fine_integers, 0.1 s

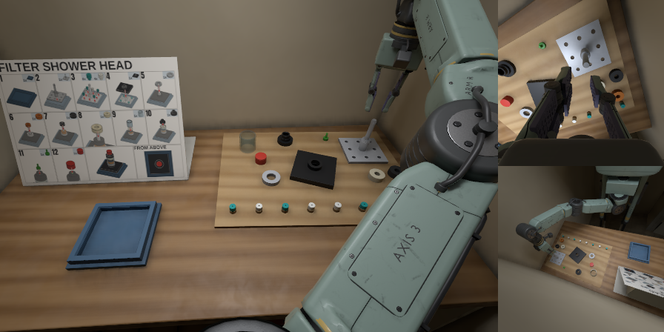R 760 -352 171, -1 2 -100, -45 -89 -1, 26. Base. Head -3 43. Camera 239 -4 465, 72 -4 -69, -5 -100 0
76043,-35216,17056,-30425,7234,193,2639,0,0,0,-498,7588

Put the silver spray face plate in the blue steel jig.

76688,-36349,15156,-30524,7372,15,2640,-6,3,0,-491,7582
